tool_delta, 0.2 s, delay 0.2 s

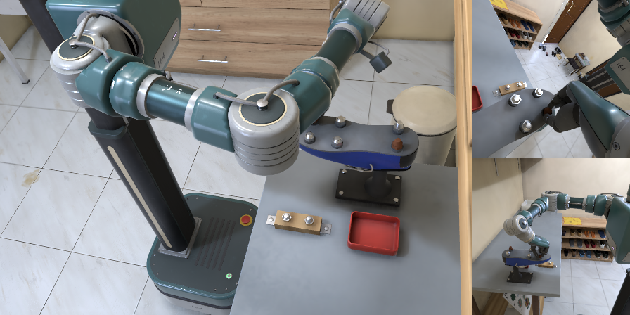R 51 693 631, 0 100 -1, -95 0 -32, 4, tips 15 34 125, 15 61 125, 7 45 63, -11 43 56, -22 42 51. Base. Camera 896, -12 78 61, 99 16 0

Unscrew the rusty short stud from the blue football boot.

R500500499501500402496t502517494i503485494m500500500r500500500l500500500 B500500500
